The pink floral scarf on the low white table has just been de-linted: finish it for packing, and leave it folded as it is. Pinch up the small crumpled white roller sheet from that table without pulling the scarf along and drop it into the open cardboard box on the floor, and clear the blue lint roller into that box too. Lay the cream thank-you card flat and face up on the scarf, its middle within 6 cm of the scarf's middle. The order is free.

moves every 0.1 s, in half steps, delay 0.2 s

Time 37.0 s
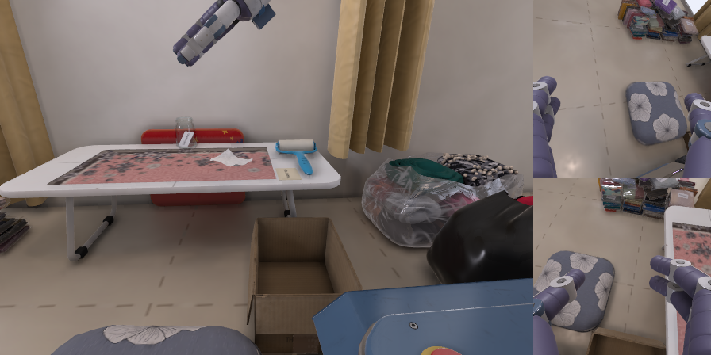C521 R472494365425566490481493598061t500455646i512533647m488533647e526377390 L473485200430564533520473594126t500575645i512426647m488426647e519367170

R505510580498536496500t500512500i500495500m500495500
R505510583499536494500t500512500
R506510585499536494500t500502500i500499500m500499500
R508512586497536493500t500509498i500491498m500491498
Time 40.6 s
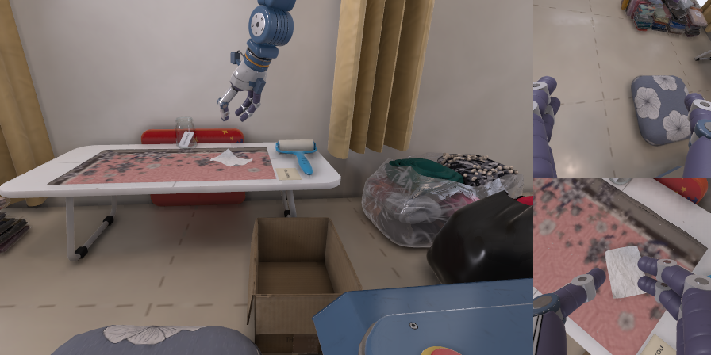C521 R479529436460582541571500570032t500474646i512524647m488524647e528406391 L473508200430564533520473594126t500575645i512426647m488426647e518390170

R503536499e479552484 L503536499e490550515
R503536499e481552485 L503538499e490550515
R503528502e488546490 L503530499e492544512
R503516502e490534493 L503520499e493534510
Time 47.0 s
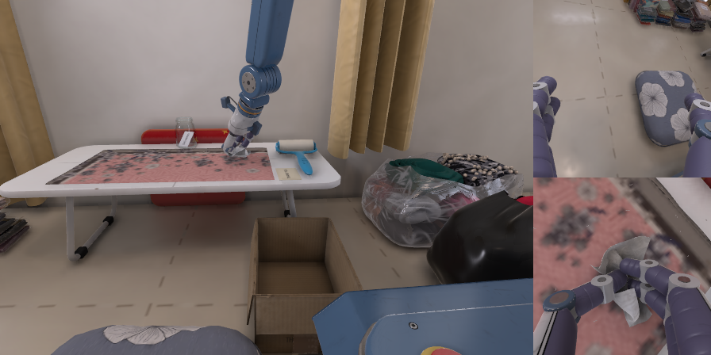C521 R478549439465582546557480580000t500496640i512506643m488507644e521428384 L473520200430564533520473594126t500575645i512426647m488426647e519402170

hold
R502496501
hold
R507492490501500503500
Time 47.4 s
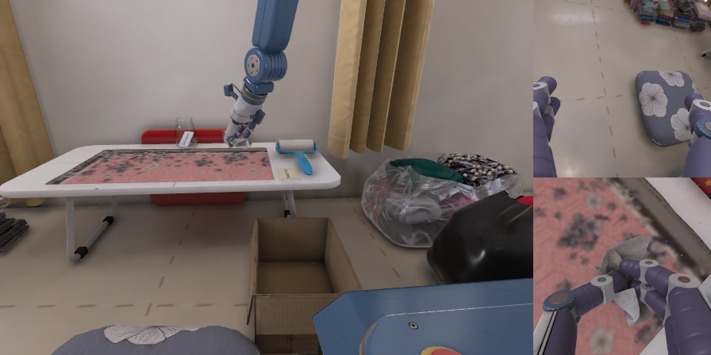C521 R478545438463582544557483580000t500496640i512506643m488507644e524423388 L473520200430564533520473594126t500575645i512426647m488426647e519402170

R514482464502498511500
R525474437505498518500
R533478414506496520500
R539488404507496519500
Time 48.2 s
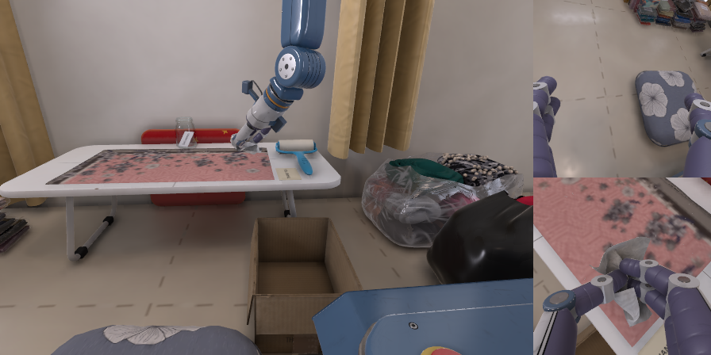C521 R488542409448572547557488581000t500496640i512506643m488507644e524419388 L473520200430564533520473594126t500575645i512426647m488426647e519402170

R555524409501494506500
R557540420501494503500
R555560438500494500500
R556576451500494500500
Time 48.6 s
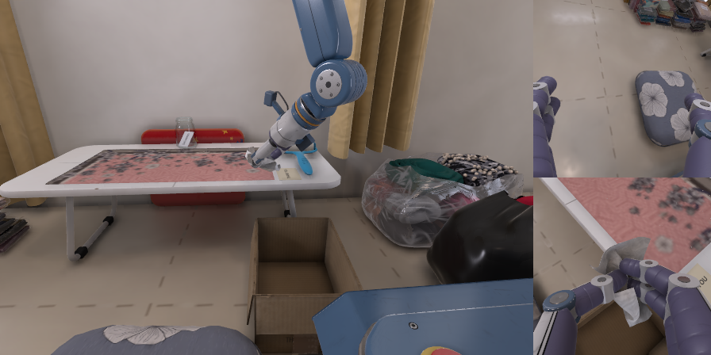C521 R499547390444569545554489584000t500496640i512505643m488507644e512430373 L473520200430564533520473594126t500575645i512426647m488426647e519402170

R556586463
R552588472498496499500
R549586477498496499500
R547582480498498499500
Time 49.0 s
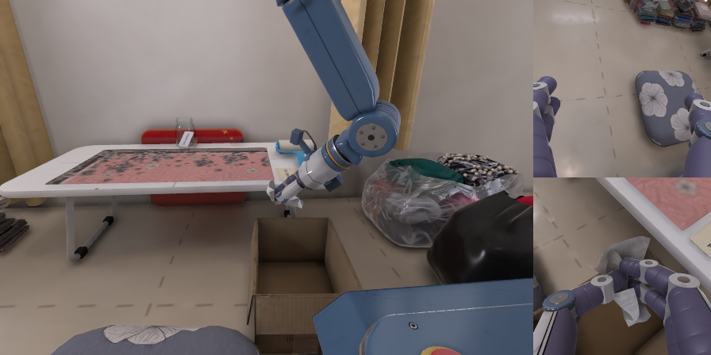C521 R511565381442569543551490586000t500496640i512505643m488507644e510453355 L473520200430564533520473594126t500575645i512426647m488426647e519402170

R537566484498498499500
R525544490t500519489i500483492m500482491
R515520495t500505496i500496497m500494496
R504504498t500485503i500513502m500512501
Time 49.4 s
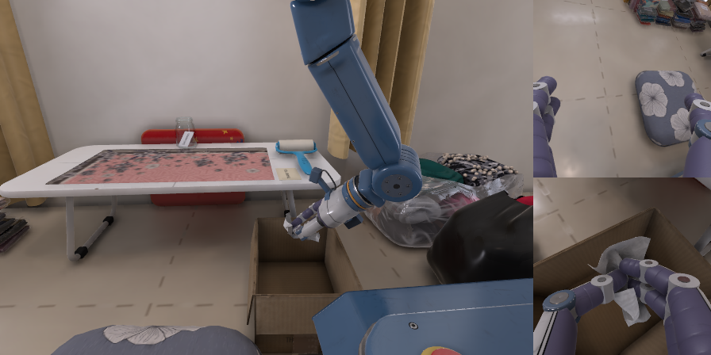C521 R518580378441570541549490586000t500496640i512505644m488507644e517468346 L473520200430564533520473594126t500575645i512426647m488426647e519402170

R500498500t500475505i500522503m500521502
Rt500473506i500523503m500523503
Rt500485503i500513502m500513502
Rt500496500
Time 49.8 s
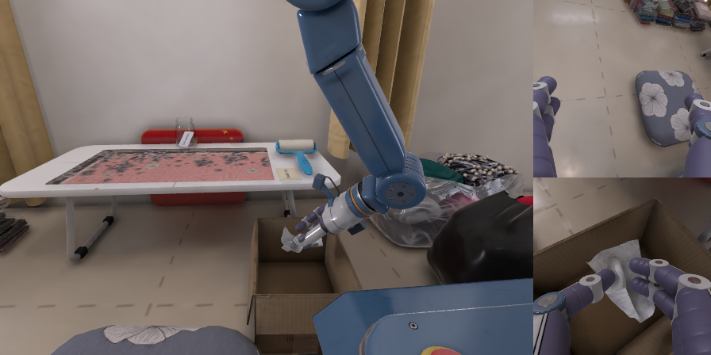C521 R519580377442570541549490586031t500475645i512523646m488524646e518469346 L473520200430564533520473594126t500575645i512426647m488426647e519402170

Ri500501500
hold
hold
hold
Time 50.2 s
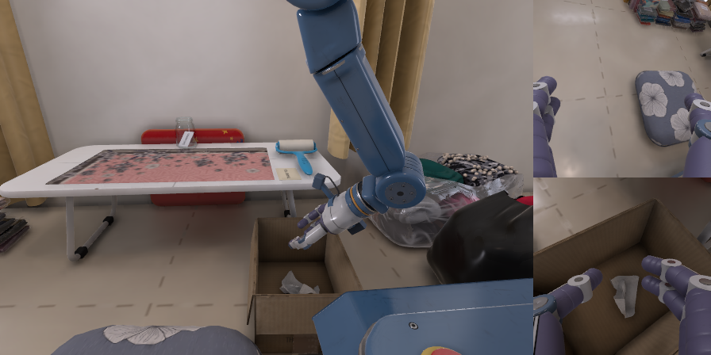C521 R519580377442570541549490586040t500471645i512528647m488528647e517468346 L473520200430564533520473594126t500575645i512426647m488426647e519402170

hold
R498500499
hold
hold
hold
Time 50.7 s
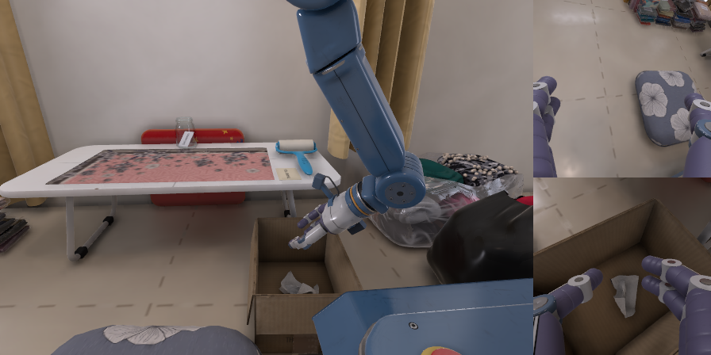C521 R519580377442570541549490586040t500471645i512528647m488528647e517469346 L473520200430564533520473594126t500575645i512426647m488426647e519402170

R502476511500508500500
R505452522502516501500
R504434534502524501500
R507424540502528501500
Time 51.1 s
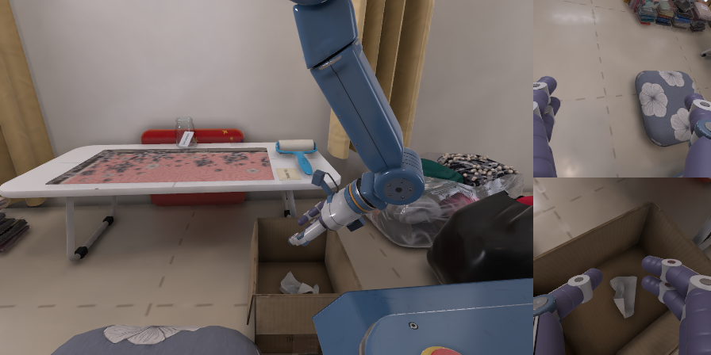C521 R519576379444570545554490584040t500471645i512528647m488528647e515465348 L473520200430564533520473594126t500575645i512426647m488426647e519402170

R508418546502530501500
R508418553504532501500
R507426558503534499500
R508436565503534499500
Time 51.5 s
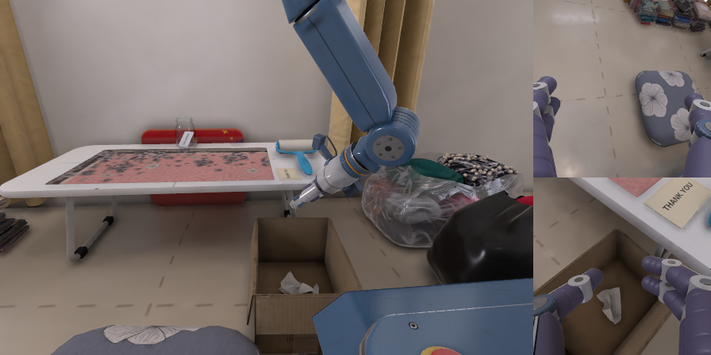C521 R521559389455569557571489570040t500471645i512528647m488528647e509449359 L473520200430564533520473594126t500575645i512426647m488426647e519402170

R509450570503534499500
R507458577501534498500
R504466582500534500500
R505470583498534499500
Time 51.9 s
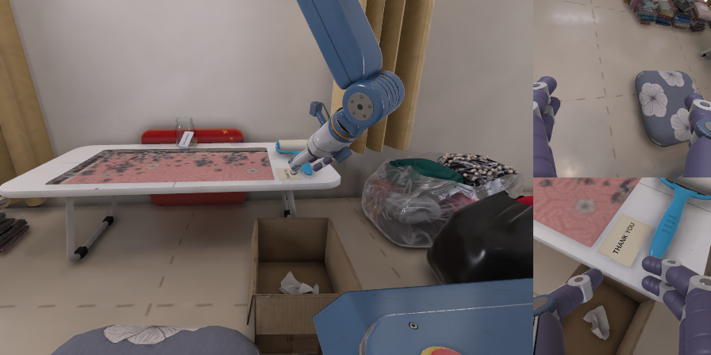C521 R523548404471569566586488549040t500471645i512528647m488528647e514432376 L473520200430564533520473594126t500575645i512426647m488426647e519402170

R505474580498534499500
R505476575497534498500
R506480564497528498500
R505484554497524498500
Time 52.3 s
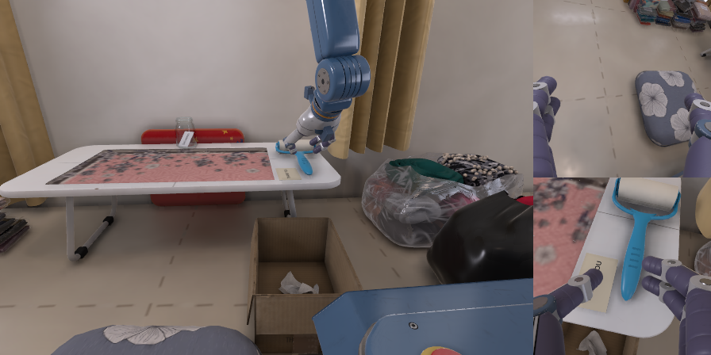C521 R524543421490571570596488526040t500471645i512528647m488528647e528421391 L473520200430564533520473594126t500575645i512426647m488426647e519402170

R504490534
R502494511500504500500
hold
hold
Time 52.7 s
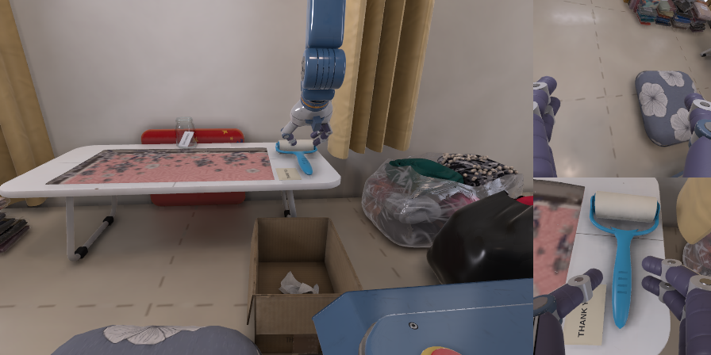C521 R525541428498572569598487516040t500471645i512528647m488528647e534419395 L473520200430564533520473594126t500575645i512426647m488426647e519402170

hold
hold
R504494501
R506494502
hold
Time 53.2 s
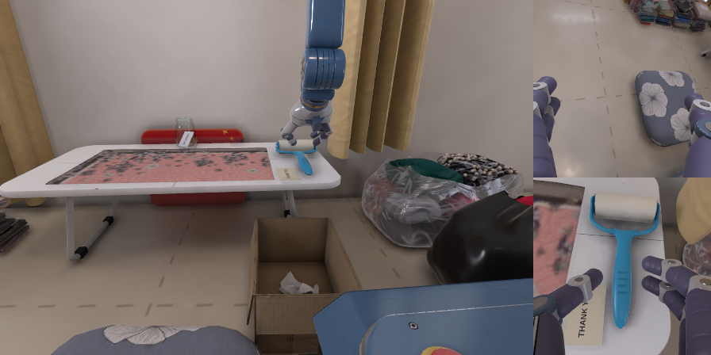C521 R525541428498572569598487516040t500471645i512528647m488528647e534419395 L473520200430564533520473594126t500575645i512426647m488426647e519402170

hold
hold
R502516518498500499500
R502536537497500498500
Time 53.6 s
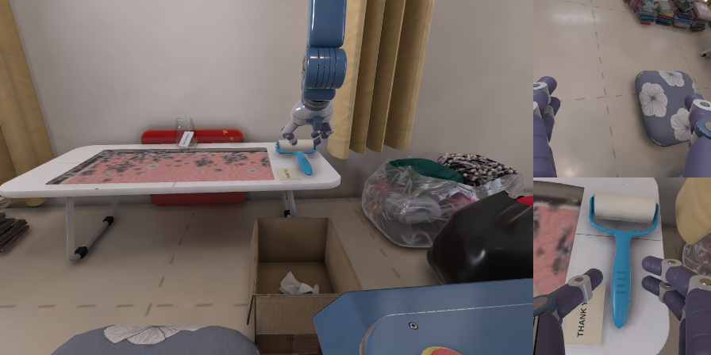C521 R525541428498572569598487516040t500471645i512528647m488528647e535419396 L473520200430564533520473594126t500575645i512426647m488426647e519402170

R501552546493500496500
R501556542493500496500
R501548527495498497500
R502538511497498498500
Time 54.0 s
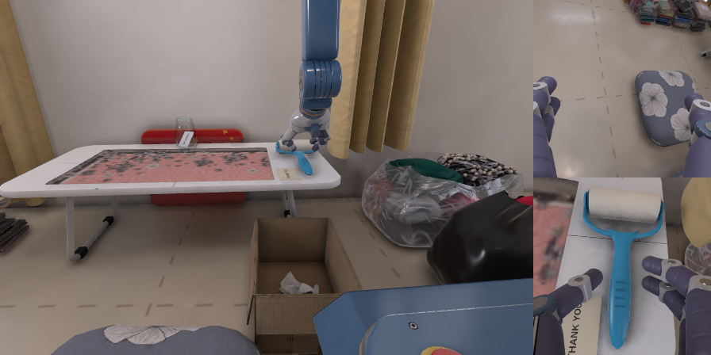C521 R525550436500574567598486516040t500471645i512528647m488528647e526427389 L473520200430564533520473594126t500575645i512426647m488426647e519402170

R502520504
hold
Rt500499501
Rt500504501i500495500m500494500
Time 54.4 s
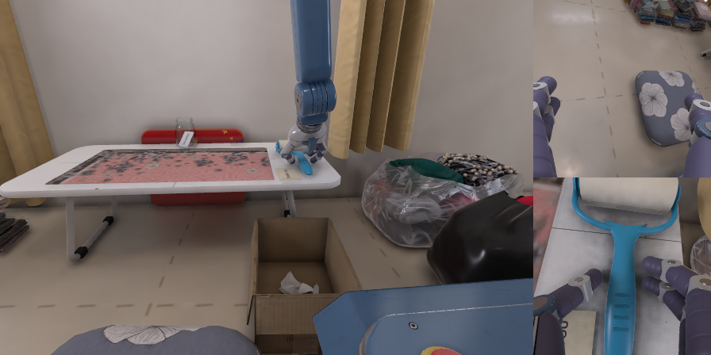C521 R525557438500575566597485518039t500472645i512528647m488528647e523433385 L473520200430564533520473594126t500575645i512426647m488426647e519402170

hold
Rt500505500i500495500m500494500
Rt500506500i500495500m500494500
Rt500505500i500495500m500494500
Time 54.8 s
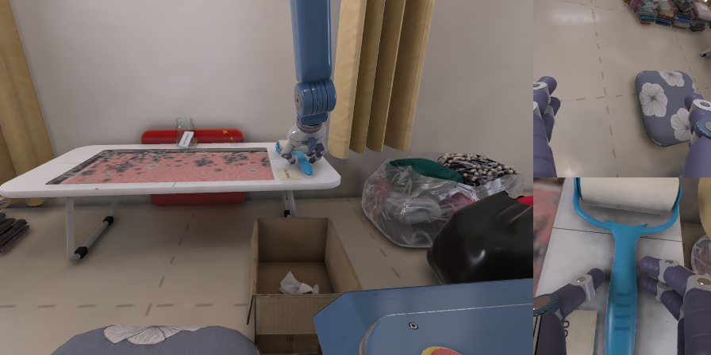C521 R525557438500575566597485518032t500475646i512524647m488524647e523433385 L473520200430564533520473594126t500575645i512426647m488426647e519402170

Rt500505500i500495500m500494500
Rt500505500i500495500m500493499
R502500501t500506500i500495500m500493499
Rt500500499i500495500m500497499
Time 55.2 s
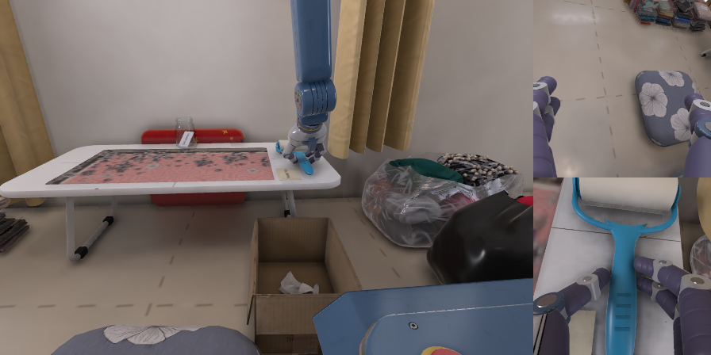C521 R525557438500575566597484518022t500480646i512519647m488520648e523433385 L473520200430564533520473594126t500575645i512426647m488426647e519402170

Rt500513495i500491497m500488496
R502500501500500500500t500525487i500482492m500478491
Rt500534480i500475487m500471486
Rt500532481
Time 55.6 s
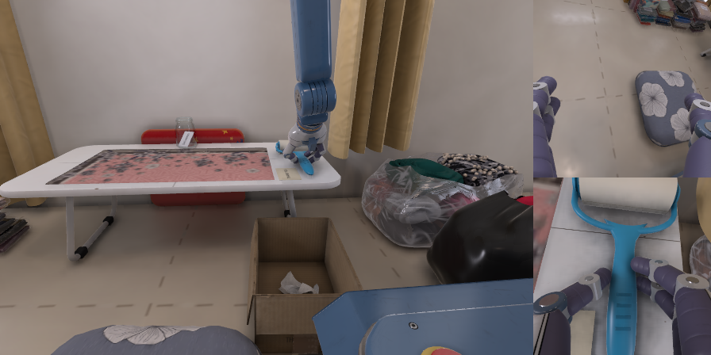C521 R525557438500575566597484517018t500482645i512516647m488519647e523433385 L473520200430564533520473594126t500575645i512426647m488426647e519402170

Ri500474488
hold
Rt500531483
hold
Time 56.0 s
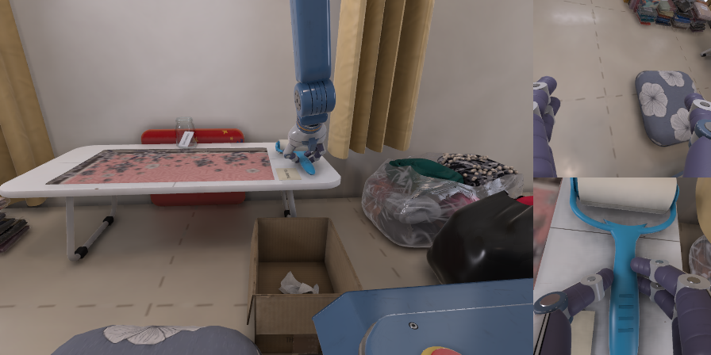C521 R525557438501575566597484517016t500484644i512517646m488518647e523433385 L473520200430564533520473594126t500575645i512426647m488426647e519402170

R500496500
R500474493503500502500
R503448485508504503500t500528484i500475488m500473488
R503424478512506503500t500522489i500480491m500477491
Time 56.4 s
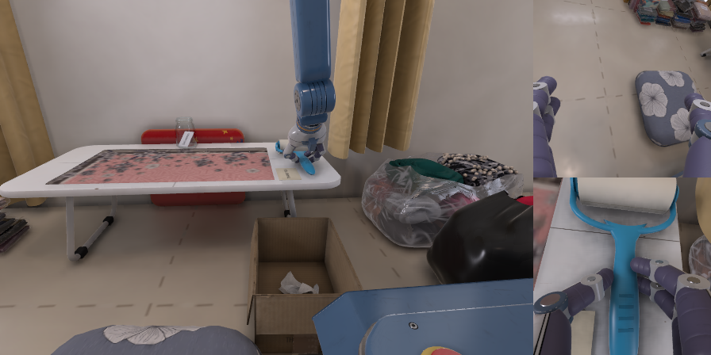C521 R525556438501575566597484517016t500484644i512517646m488518647e523431386 L473520200430564533520473594126t500575645i512426647m488426647e519402170

R502412475515508503500t500523488i500479490m500475489
R504410476517508504500t500526487i500477489m500472488
R504420479515506503500t500529484i500474487m500470486
R505450489509504501500
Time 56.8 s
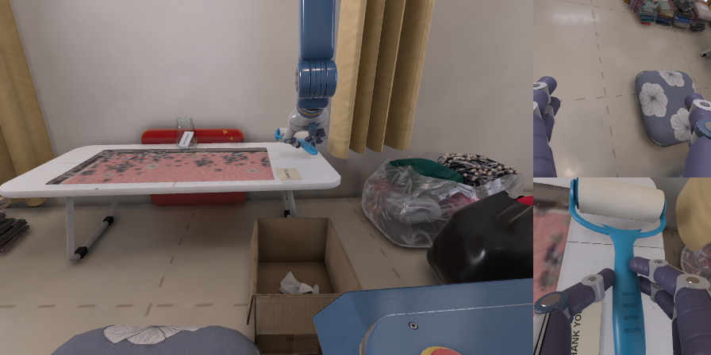C521 R525540433503569572598485511015t500485644i512516646m488519647e534418395 L473520200430564533520473594126t500575645i512426647m488426647e519402170

R506478499t500528484
R504490505503500499500
hold
R504494498
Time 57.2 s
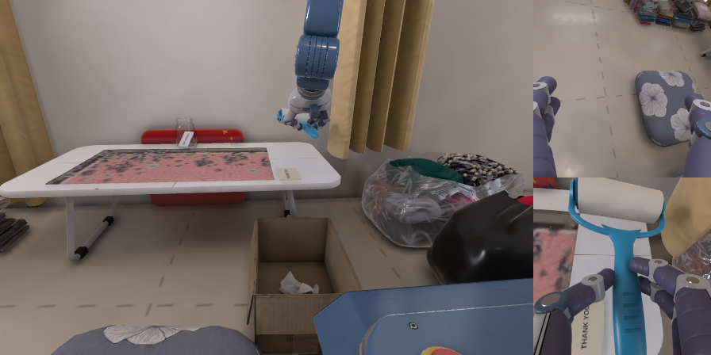C521 R525532430504565576599485508014t500486644i512516646m488519647e540416399 L473520200430564533520473594126t500575645i512426647m488426647e519402170

R507496471499498502500
R509498443499496502500
R509500425498494503500
R510500413496492502500
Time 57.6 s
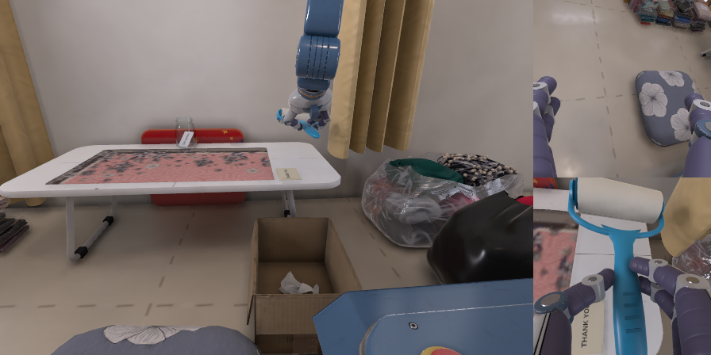C521 R525533426503565576599486509014t500486643i512516646m488519647e536416396 L473520200430564533520473594126t500575645i512426647m488426647e519402170

R510498406495492504500
R509498398495492504500
R511498397493492503500t500527485m500469485
R512500395492492502500
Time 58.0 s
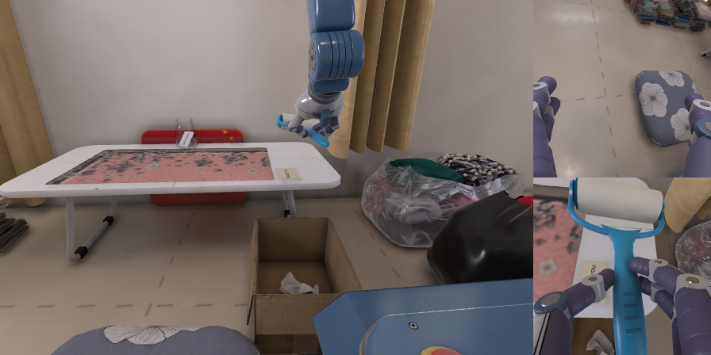C521 R526533407496567574598489515014t500486643i512516646m488519647e519417384 L473520200430564533520473594126t500575645i512426647m488426647e519402170

R511504400491492503500
R507512402489494502500
R504530407487496501500
R500550416486496500500
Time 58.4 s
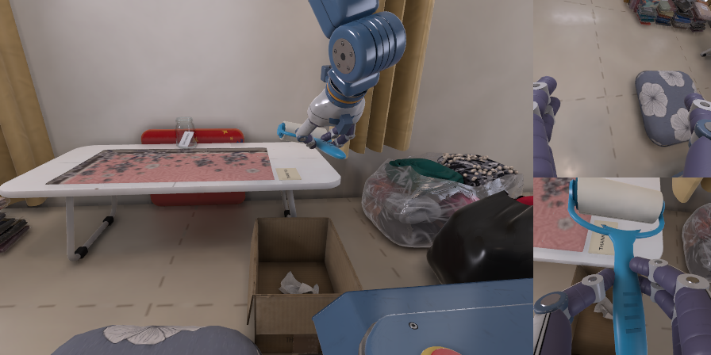C521 R528534384490571569597492522014t500486643i512516646m488519647e501422357 L473520200430564533520473594126t500575645i512426647m488426647e519402170

R496572433483498501500
R493586457481500500500
R489596481481502497500
R485596497481504497500
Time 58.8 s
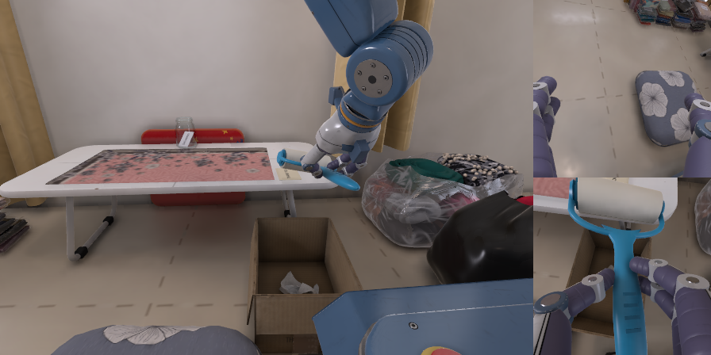C521 R527547367489578561597495524014t500486643i512516646m488519647e497433334 L473520200430564533520473594126t500575645i512426647m488426647e519402170

R484596513481504497500t500527486i500473486
R483598525482504495500
R485596531480504494500
R486592529480504494500
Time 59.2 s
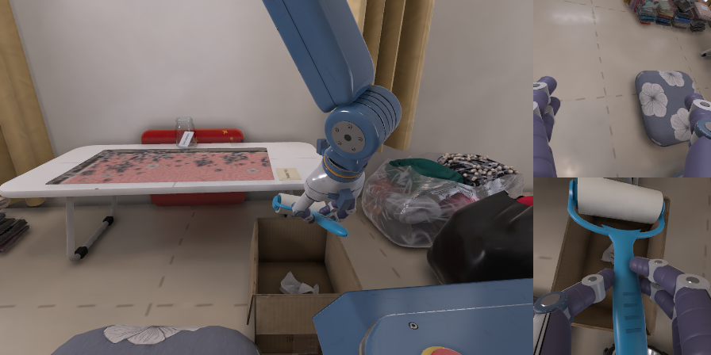C521 R524569368493586550597495522014t500486644i512516646m488519647e501445339 L473520200430564533520473594126t500575645i512426647m488426647e519402170

R488590526483504493500
R492586519484504495500
R498574513487502498500
R502562508488502500500
